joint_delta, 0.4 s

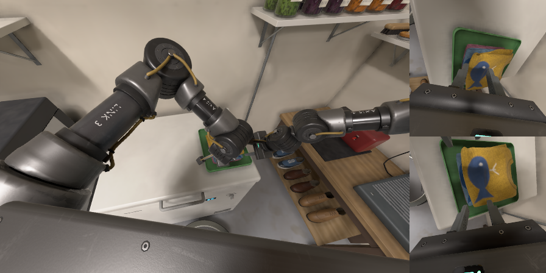R joints 96 36 -125 119 -31 -22 -132, 501 -145 124, 32 40 -86, 85 29 45, 42. L joints 100 -15 -121 109 -72 -24 141, 458 -16 126, 46 3 -89, 85 29 45, 42. Torso joints 861. Base. Camera 125 8 674, 61 8 -79, 13 -99 0

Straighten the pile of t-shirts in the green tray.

R527491501506463531547503 L510531519528512514492503 B500500500
